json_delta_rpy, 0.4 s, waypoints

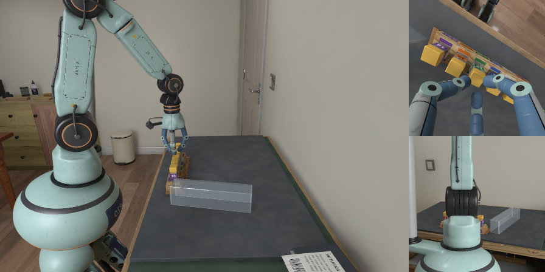R 263 139 131, 1 0 -100, -1 100 0, 21, tips 0 -19 147, 17 10 147, -15 9 147. Base. Camera 383 -762 529, -1 93 -36, 100 0 -2

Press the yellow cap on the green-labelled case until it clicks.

{"arm": {"position": {"x": 0.0, "y": 0.1, "z": -3.2}, "rotation": {"roll": 0.3, "pitch": 0.0, "yaw": 0.0}, "grip": 0.03, "thumb": {"thumb_x": 0.0, "thumb_y": 8.2, "thumb_z": 0.0}, "index": {"index_x": -7.3, "index_y": -4.0, "index_z": 0.1}, "middle": {"middle_x": 7.9, "middle_y": -4.7, "middle_z": 0.1}}, "base": {"forward": 0.0, "left": 0.1, "turn_left": 0.0}}
